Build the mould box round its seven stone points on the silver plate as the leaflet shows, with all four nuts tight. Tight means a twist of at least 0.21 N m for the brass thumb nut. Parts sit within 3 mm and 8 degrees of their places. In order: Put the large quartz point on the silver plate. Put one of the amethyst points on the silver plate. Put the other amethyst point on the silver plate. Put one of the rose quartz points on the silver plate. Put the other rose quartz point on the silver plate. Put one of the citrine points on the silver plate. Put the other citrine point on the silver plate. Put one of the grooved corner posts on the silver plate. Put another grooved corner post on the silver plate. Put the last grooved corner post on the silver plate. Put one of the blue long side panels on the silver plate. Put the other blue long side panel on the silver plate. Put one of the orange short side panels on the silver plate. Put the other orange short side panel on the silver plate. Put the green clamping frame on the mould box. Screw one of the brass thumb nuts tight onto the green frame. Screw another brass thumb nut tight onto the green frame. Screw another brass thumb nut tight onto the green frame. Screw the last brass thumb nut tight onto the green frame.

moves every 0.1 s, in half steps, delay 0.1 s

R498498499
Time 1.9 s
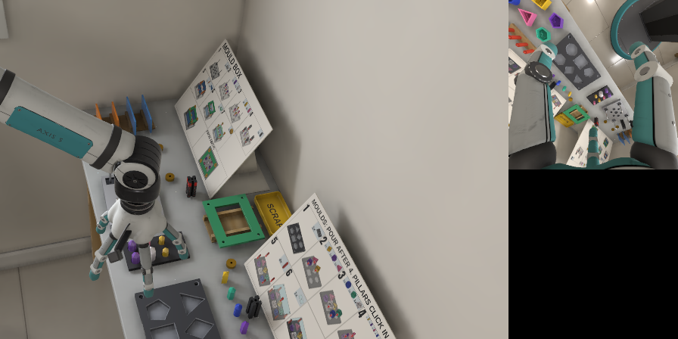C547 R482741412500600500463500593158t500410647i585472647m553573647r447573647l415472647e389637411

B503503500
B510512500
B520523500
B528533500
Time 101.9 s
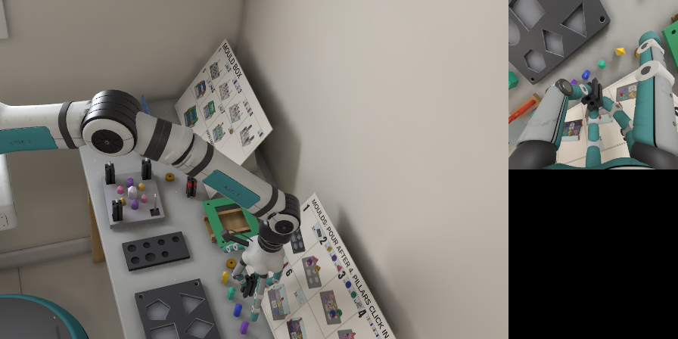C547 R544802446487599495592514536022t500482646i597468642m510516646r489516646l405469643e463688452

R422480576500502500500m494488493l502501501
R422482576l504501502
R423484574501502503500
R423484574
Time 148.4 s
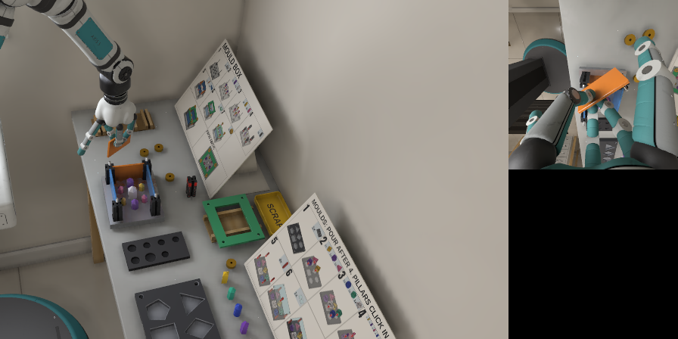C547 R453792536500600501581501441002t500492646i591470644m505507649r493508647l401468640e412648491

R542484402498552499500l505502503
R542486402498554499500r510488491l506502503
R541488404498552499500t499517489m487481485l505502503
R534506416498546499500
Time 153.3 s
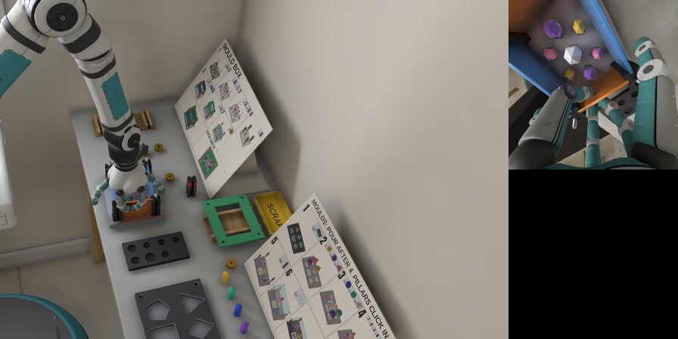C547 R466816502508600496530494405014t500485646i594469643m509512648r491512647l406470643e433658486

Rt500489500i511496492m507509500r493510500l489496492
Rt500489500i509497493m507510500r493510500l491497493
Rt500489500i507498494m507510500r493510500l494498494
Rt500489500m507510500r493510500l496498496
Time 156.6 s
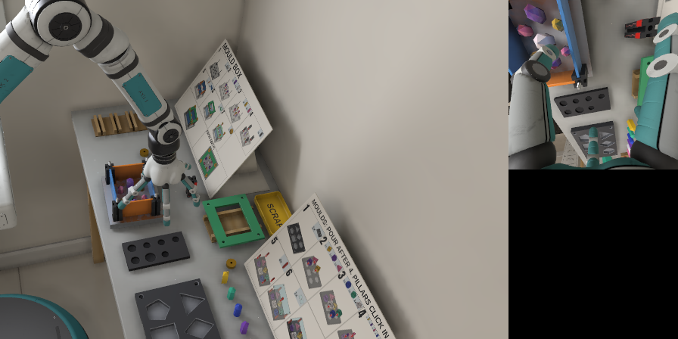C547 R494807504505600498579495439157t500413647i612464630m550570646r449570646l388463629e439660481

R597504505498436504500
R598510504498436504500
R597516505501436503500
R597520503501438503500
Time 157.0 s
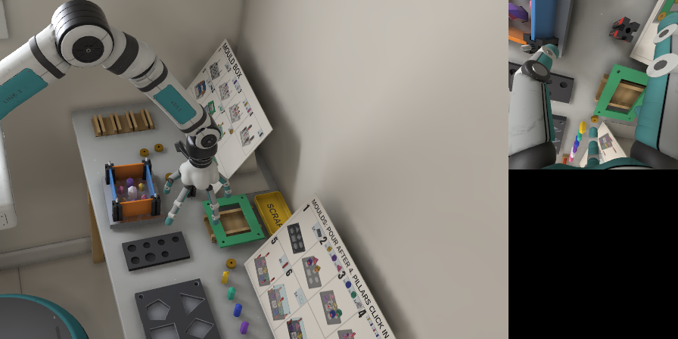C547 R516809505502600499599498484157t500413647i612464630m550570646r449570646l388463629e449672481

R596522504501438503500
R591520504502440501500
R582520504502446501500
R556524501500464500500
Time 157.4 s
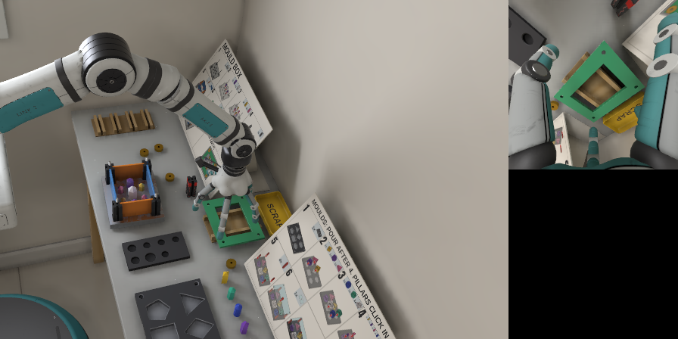C547 R536814507500600500596500528157t500413647i612464630m550570646r449570646l388463629e459689481

R525528500501482498500
R507518499501494498500
hold
R498500499
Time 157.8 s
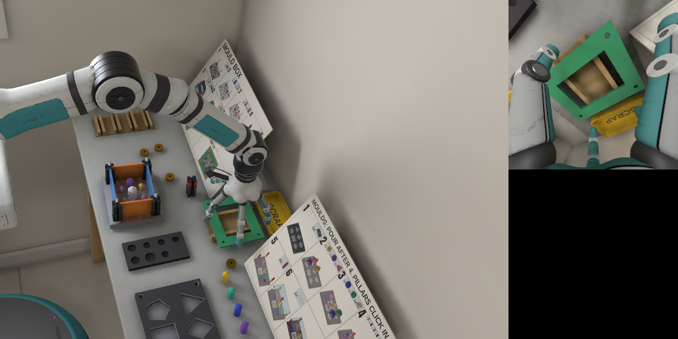C547 R540818507500600500593500536157t500413647i612464630m550570646r449570646l388463629e461695481

hold
hold
hold
R498514499
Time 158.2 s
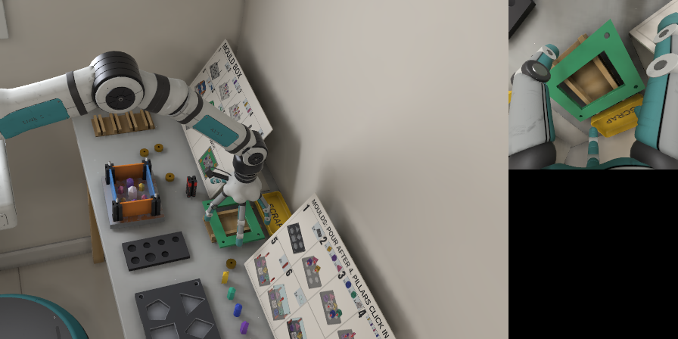C547 R540818507500600500594500535157t500413647i612464630m550570646r449570646l388463629e461695481

R498532499
R499536497
R499528497
R499516497
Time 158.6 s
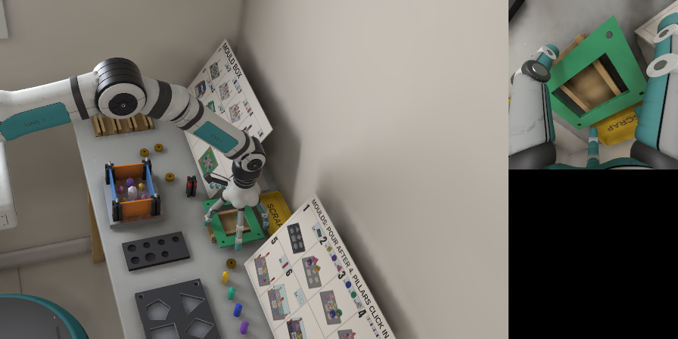C547 R540825507500600500594500535157t500413647i612464630m550570646r449570646l388463629e463699481

R498504499
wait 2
Rt500502500m499498500r501498500
Rt500505500m497495500r503495500
hold
Rt500504500m497496500r503496500
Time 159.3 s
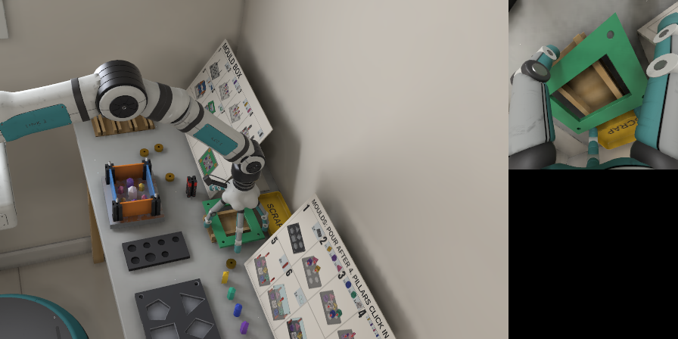C547 R540826507500600500594500535153t500416647i612464630m549568647r451568647l388463629e463701481

Rm497496500r503496500
Rt500498500m497496500r503496500
Rt500499500m499499500r501499500
Rt500508502i498501502m496495502r503495502l502501502
Rt500518503i494502505m493490503r506490503l505502505
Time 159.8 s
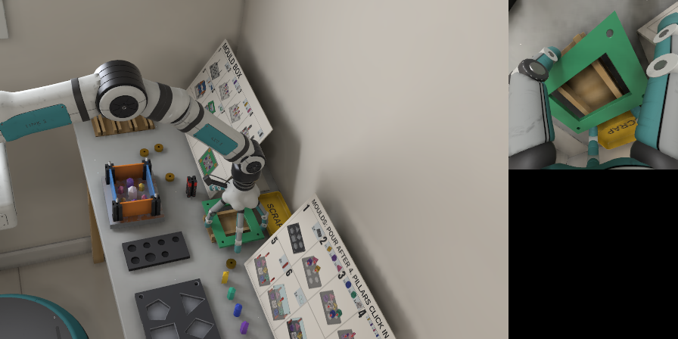C547 R540826507500600500594500535144t500416647i612464630m546563646r454563646l388463629e463701481

Rt500522503m490486503r510486503l506502505
Ri494502505m491485502r509485502l506502505
Rt500521501i494502505m490484501r510484501l506502505
R499496497i494502505r509484501l506502505
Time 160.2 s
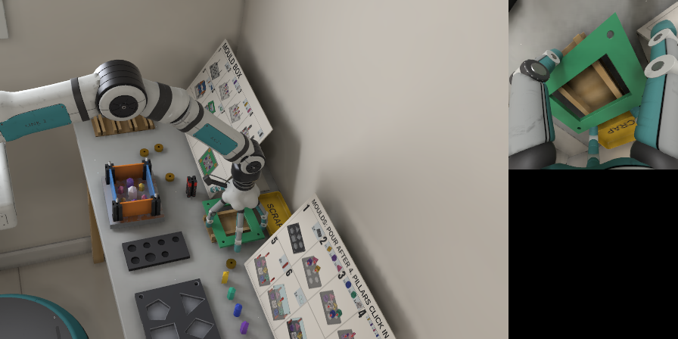C547 R540826507500600500594500535140t500420648i606466635m545563647r455563647l394465635e463701481

R497478496i494502504m491484501l506502504
R497454496t500520502i494502504l506502504
R498426499i493502504r508484501l506502504
R494410499i493502504m492484501r507484501l507502504
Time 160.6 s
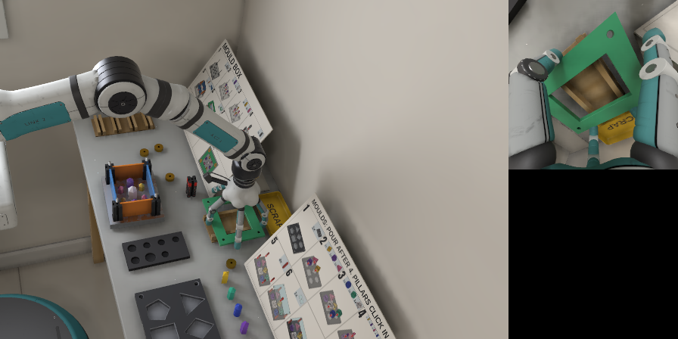C547 R540822507500600500594500535139t500420647i600468640m544562647r456562647l400467639e462697481

R471412491i493502504m493485501
R442430482
R418458475i496501502l503501502
R405482473500502500500m494485501l504502502
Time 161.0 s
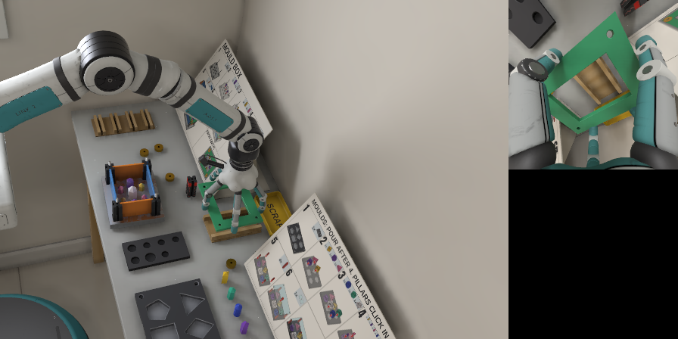C547 R533805505501600500594500535139t500419647i593470644m544561647r456562647l407469643e455680479

R399494476
R398498483499502502500t500522502i498501501r506485501l501501500
R397500496499504502500l501500500
R397500510
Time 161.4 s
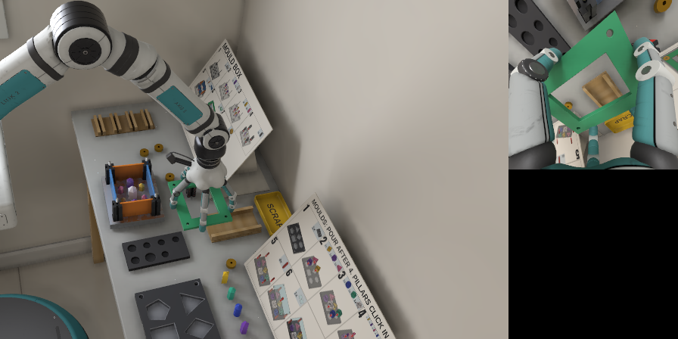C547 R512803501501600500594499534139t500419647i591471645m544561647r456561647l410471645e445666477

R399498522501502503500m495485501r505484501
R402498533
R404498541499502502500
R409498546
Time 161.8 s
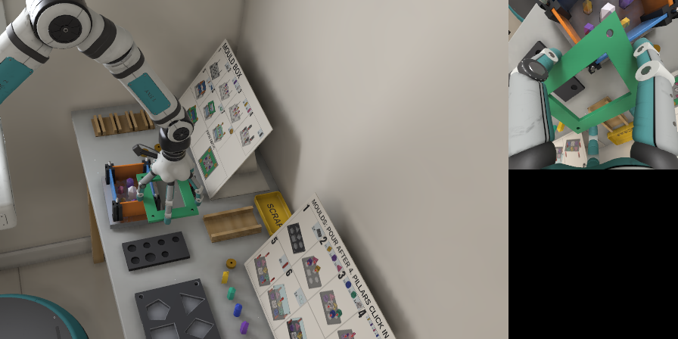C547 R490803506500600500595500532139t500419647i590471645m544561647r455561647l410471645e436657480

R418498549502502501500
R427500546502502501500m496484501r504484501
R444500535
R461498525
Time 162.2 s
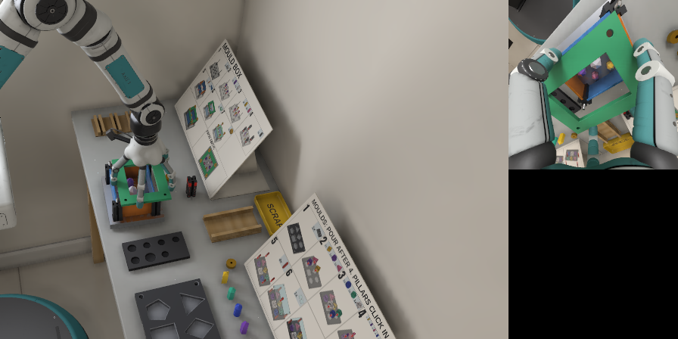C547 R471803518501600500595500531139t500419647i590471645m544561647r455561647l410471645e426654487

R481496510
hold
R499498497
Rm497483501r504483501
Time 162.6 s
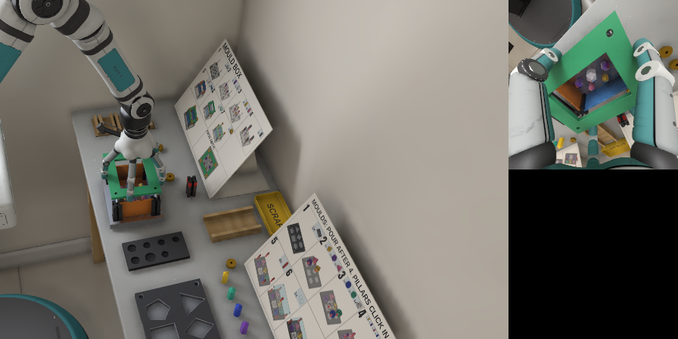C547 R467803520500600500595500531139t500419647i590471645m544561647r455561647l410471645e425653488

hold
R501502498502502501500
R503506499
R503508499
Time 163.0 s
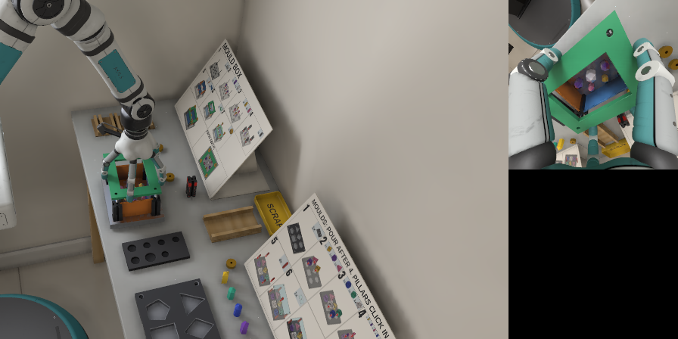C547 R467804520500600500595500530139t500419647i590471645m545560647r455561647l410471645e426653488

R501508498m497483501r503483501
R499508497
R499508497
R499508497
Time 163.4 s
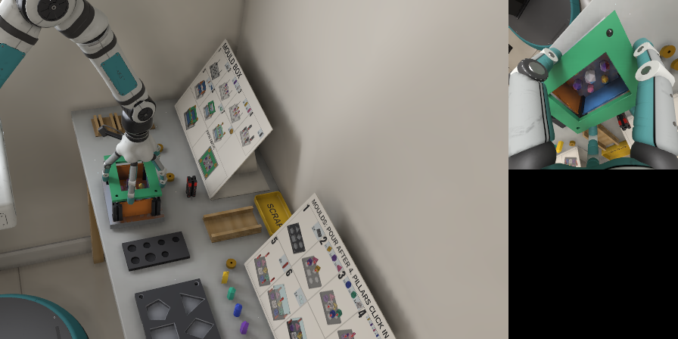C547 R468807521500600500595500530139t500418647i590471645m545560647r455561647l410471645e428655489

R499508497
hold
Rm498483501r502483501
hold
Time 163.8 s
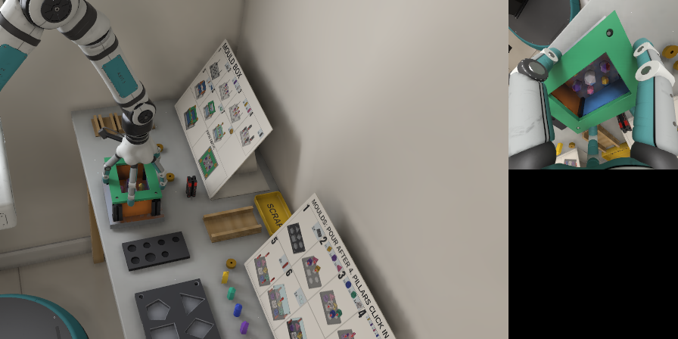C547 R468808521500600500595500530139t500418647i590471645m545560647r455561647l410471645e428656490

hold
R499502497
R499508497
R499510497
R499510497
R499508497m499483501r501483501
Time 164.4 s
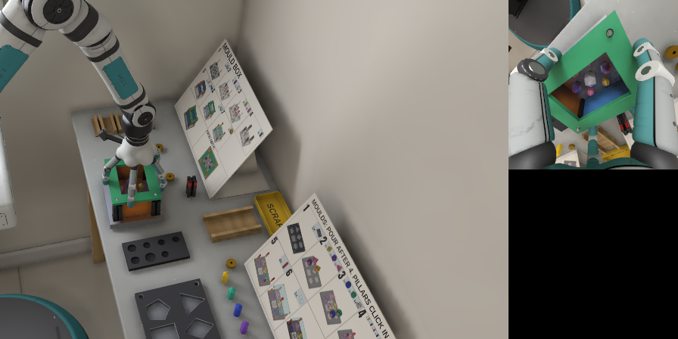C547 R468810521500600500595500530139t500418646i590471645m545560647r455561647l410471645e430658491

R499508497
hold
hold
R498498499
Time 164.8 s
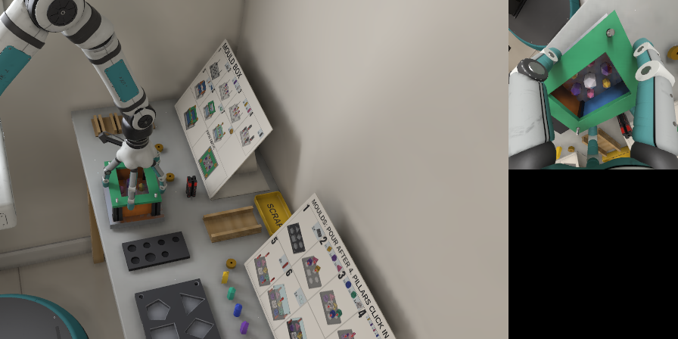C547 R468812520500600500595500530139t500418646i590471645m545560647r455561647l410471645e430659491

hold
Rt500517503i499500500m499487501r501487501
Rt500506501m500496500r500496500
Rt500499500i501500500m500501500r500501500
R499498497i501500500m501501500
Ri500500501r499501500
Rt500500501i499500500m501500500
Rt500498500m503502500r497502500
Rt500494500i507498496m506508500r494508500l492498496
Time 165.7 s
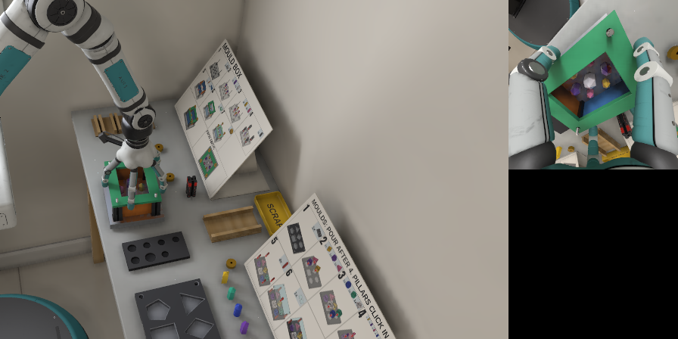C547 R468812521500600500595500530145t500415647i590471645m546562647r454563647l410471645e430659491

Rt500494500i516495490m507509500r494508500l485495491
Rt500496500i516495490m504507500l484495490
Rt500500501i513496491r499502500l486496490
Rt500502500i509497492l490497492
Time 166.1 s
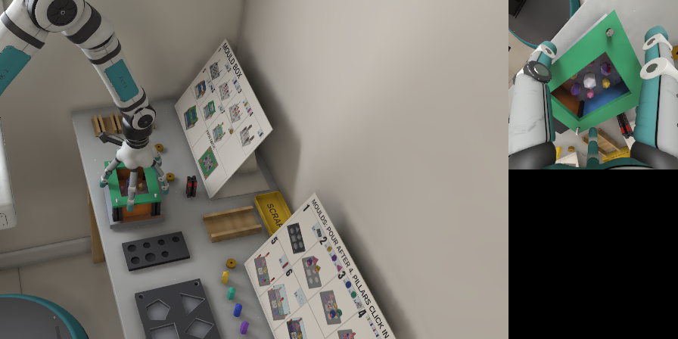C547 R468812521500600500595500530158t500409646i606466635m552572647r448571646l395466635e430659491

R499494497l493498494
R499474497t500502500i503499497
R499454497
R497448496
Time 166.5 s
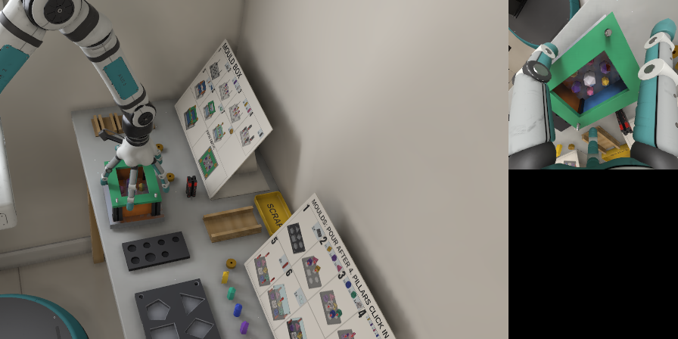C547 R468808521500600501595500530158t500412647i609465633m552572647r448571646l388464630e429657490

R499454497
R499472497i504499496
hold
R499498497
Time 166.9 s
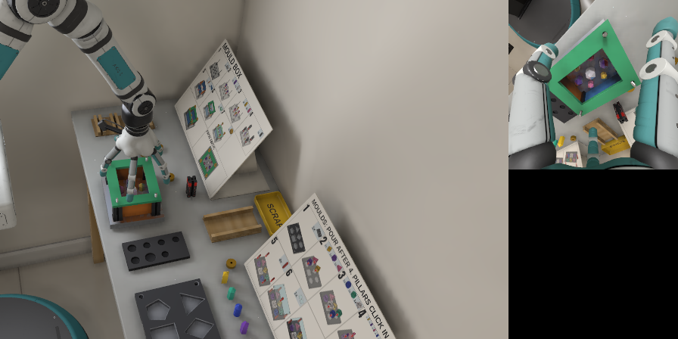C547 R468801520500600501595500530158t500412647i610465632m552572647r448571646l388464630e424652487

Ri502499498
Ri503499497
Ri500499500l503501503
Rt500499500i491503506r500501500l511504509
Rt500498500i482506512m501501500l521507514
Ri478507513r499502500l523507514
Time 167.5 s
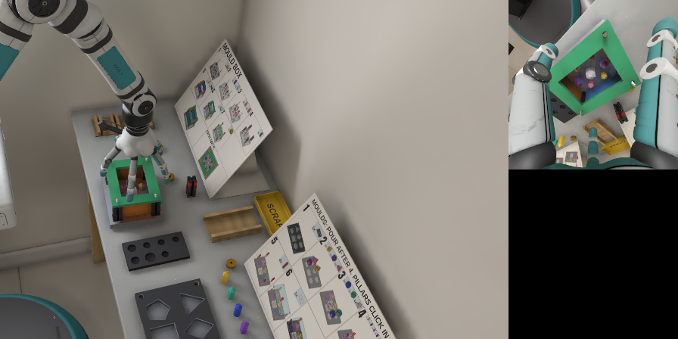C547 R468801520500600500595500530158t500412647i605466636m552572647r448572646l393466634e424652487

Rl517505510
Rl509503505
hold
hold
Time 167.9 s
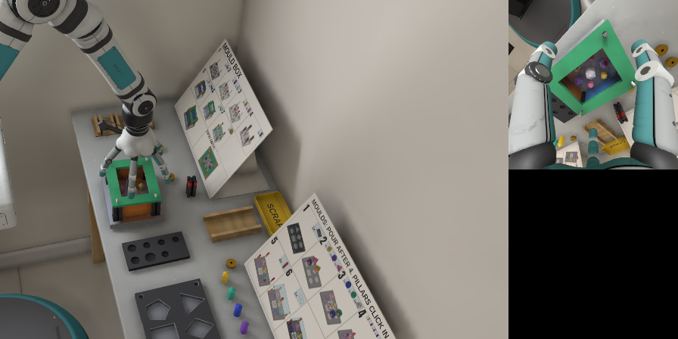C547 R468801520500600500595500530158t500410647i587471646m553573647r447573646l412472646e424652487

R498498508500492500500t500502500i497501500m499499500r501498500l503501500
R499496518500484500500t500505500i494502500m497496500r503495500l506502500
R499494527500474500500t500508500i492503500m495493500r505493500l508502500
R498494533500468500500t500510500i491503500m494492500r506492500l509503500
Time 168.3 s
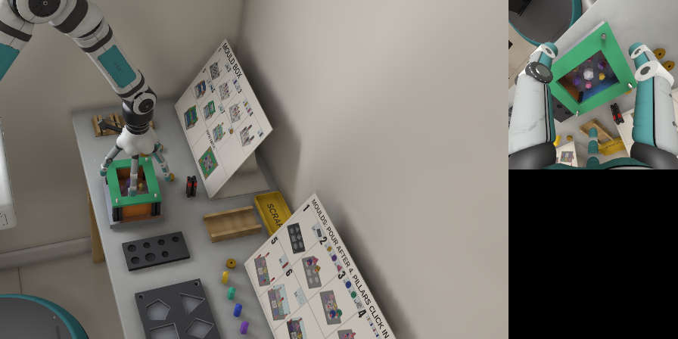C547 R468800523500600500594500535158t500412647i583473647m552571647r448571647l417473647e424652488

R498494538500464500500t500509500i490503500m494491500r506492500l510503500
R498494540500462500500t500508500i490503500m494492500r507491500l510503500
R498494540501462498500t500506500i489504500m494492500r507491500l510503500
R497494539500462500500t500505500i489504500m494492500r507491500l510503500
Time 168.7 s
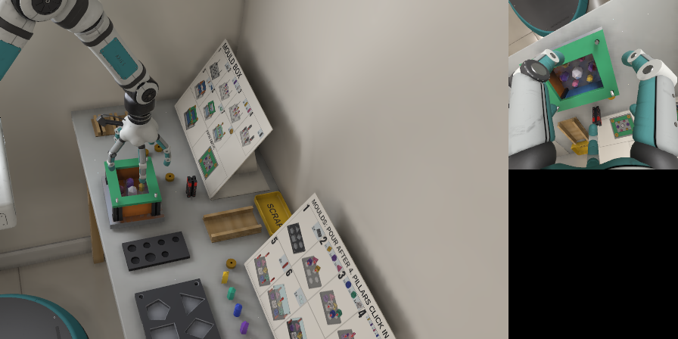C547 R468799531500600500581500559136t500424647i572477647m544561647r455561647l429477647e423654491

R498494540502462501500t500506500i489504500m494492500r507491500l510503500
R498494540502462501500t500507500i489503500m494492500r507491500l510503500
R498494540500462500500t500508500i489503500m494491500r507490500l510503500
R498494540501462498500t500508500i489504500m493491500r507490500l510504500
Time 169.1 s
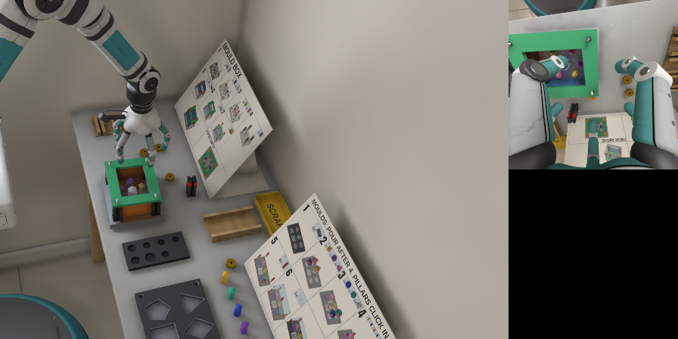C547 R468799540499600500561500579114t500431647i559481647m538551647r464550647l440480647e423656495

R498494540501462498500t500508500i489504500m493491500r507490500l511504500
R499492538502462501500t500509500i489504500m493491500r507490500l511504500
R498494540502462501500t500509500i488504500m493491500r507490500l511504500
R497494539500462500500t500509500i488504500m493490500r507490500l511504500
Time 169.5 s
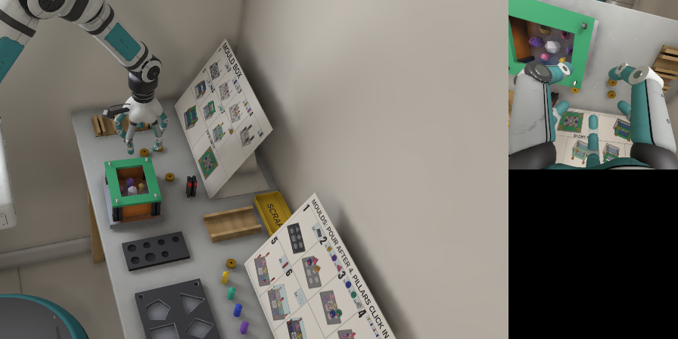C547 R468797551500600500532500595086t500443647i545486647m529540647r473538647l454485647e422659500

R498494540501460498500t500510500i488504500m493490500r507490500l512504500
R498494540500462500500t500511500i489504500m493490500r507490500l512504500
R499496538500462500500t500511500i490503500m493490500r506491500l512503500
R498504538500464500500t500511499i494502499m496495499r503495499l506502499
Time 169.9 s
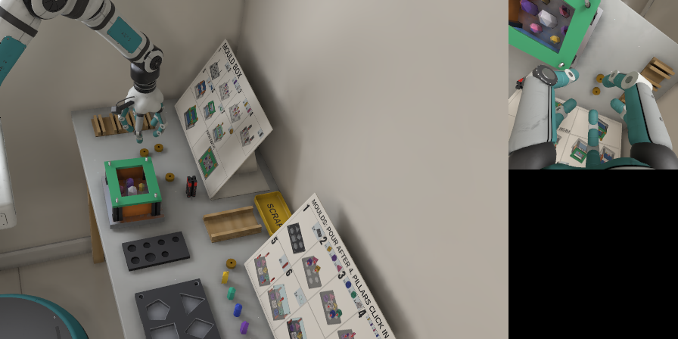C547 R468797559500600500506500600063t500453647i533489647m522530647r480528647l465489647e422661504

R498540529502472501500t500511499i496501499m496495499r502497499l506502499
R498576520503480499500t500511500r501499500
R500592509501490498500t500501499i497501499m498497499r502498499l504501499
R499588502t500505498i489503496m493490496r507491496l511503496
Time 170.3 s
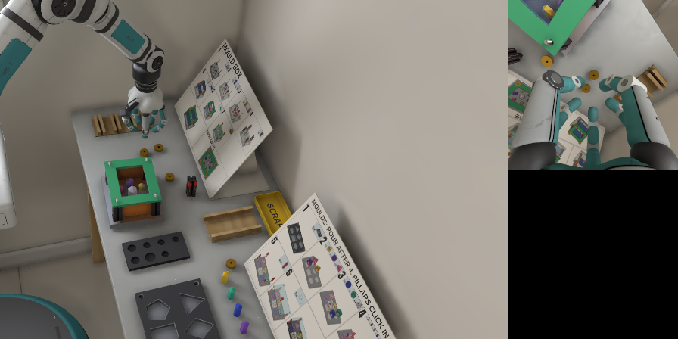C547 R468805566500600500484500599044t500467647i527491646m517524646r483522646l473492646e425669510

R497568496t500502500i499500500m499499500r501500500l501500500
R497546496m501501501l498499501
R499522497t500502501r497504502
Rt500502499i498501499m499498499r501498499l502501499
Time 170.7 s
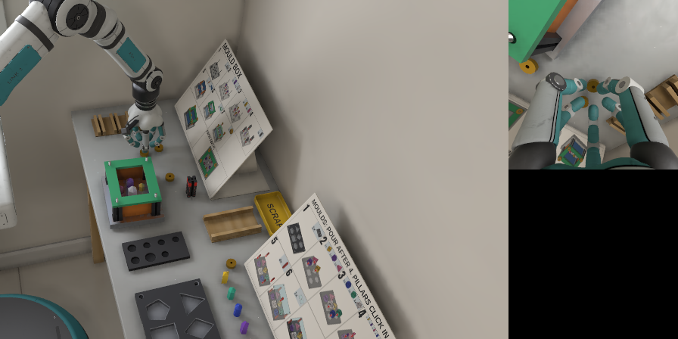C547 R468821566500600499483501599036t500470646i523492645m514520645r486520645l477493645e428679515

Rt500508497i489504495m493490495r507490495l512504495
Rt500499500i501500500m500501500r499500500l499500500
R499498497500498500500t500503499i498501499m498497499r502498499l503501499
R499500497500494500500t500498502i507497503m504506503r495506503l492498503
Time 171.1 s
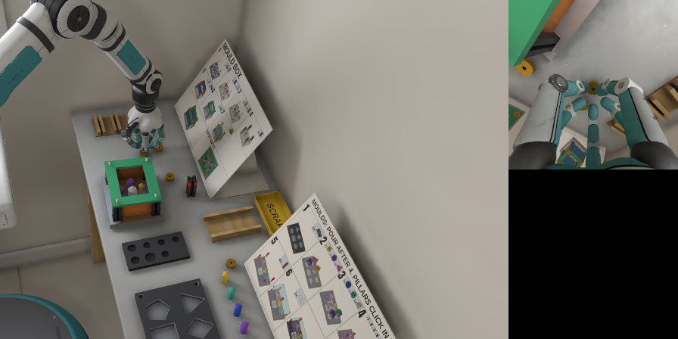C547 R467822566500600500483500599029t500474645i520494644m512517644r488517644l480494644e429679516

R498502499500488500500m503504502
R498502499502480501500r497504502
R499506497502476501500l498499501
R499516497500478500500i501500501
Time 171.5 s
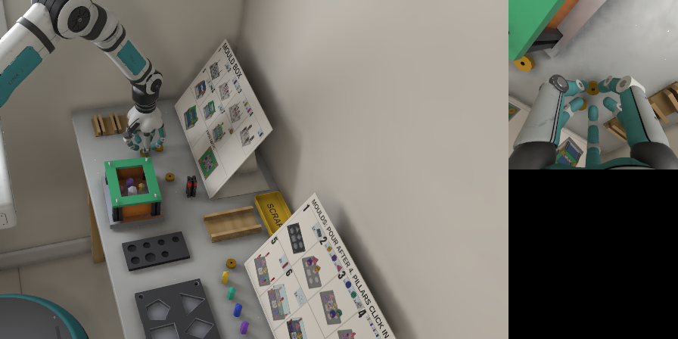C547 R467823567500600500474500597037t500473647i524492646m515521646r485521646l475492646e429680516

R499526497500484500500
R498528499
R499526497
R501514498
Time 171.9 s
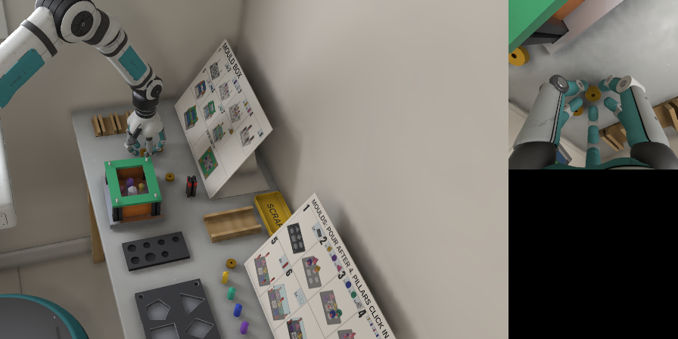C547 R467828566499600500463500593038t500473647i526491647m516522646r484521646l474492647e430684517

R499504497
hold
hold
Rt500502500i498501500m499499500r501499500l502501500
